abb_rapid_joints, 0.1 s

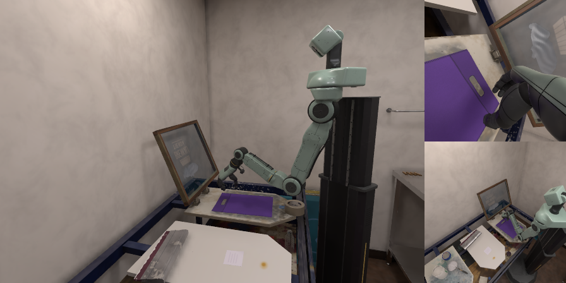R joints 63 12 107 -2 -86 -39, 314 -490 92, -35 -22 -91, 83 -53 -19, 59, tips 19 14 149, 27 93 150, 5 92 150, -16 93 146. Torso joints 795. Camera 1008 742 671, -42 -89 -19, -90 44 -4
MoveAbsJ [62.5,12.2,106.7,-1.8,-86.2,-39.3], vmax, fine, tool0;
g_MoveTo 58.8;
Set_thumb [19.4,14.3,148.8];
Set_index [26.9,92.5,149.9];
Set_middle [5.1,91.9,149.6];
Set_ring [-15.7,93.1,145.5];
Set_torso [795.4];

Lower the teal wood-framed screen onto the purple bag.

MoveAbsJ [56.2,17.4,101.6,-8.6,-86.1,-38.2], vmax, fine, tool0;
g_MoveTo 54.3;
Set_thumb [19.4,19.3,148.8];
Set_index [26.9,92.1,150.1];
Set_middle [5.1,91.5,149.8];
Set_ring [-15.7,92.8,145.5];
